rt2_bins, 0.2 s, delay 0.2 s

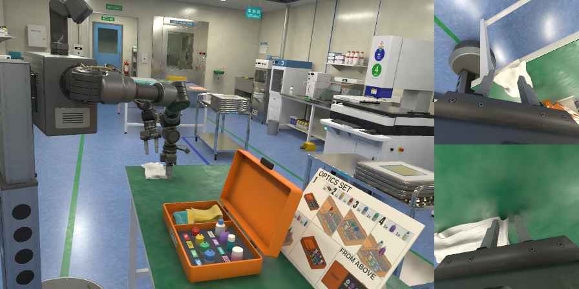R 533 -27 15, 0 0 -100, -32 -95 0, 33. L 577 239 63, -12 -45 -89, 56 -77 31, 50. Base. Camera -307 -1439 607, 60 76 -25, 79 -60 9

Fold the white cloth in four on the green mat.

0 128 128 128 128 128 128 179 127 130 126 115 118 109 138 128 128 128
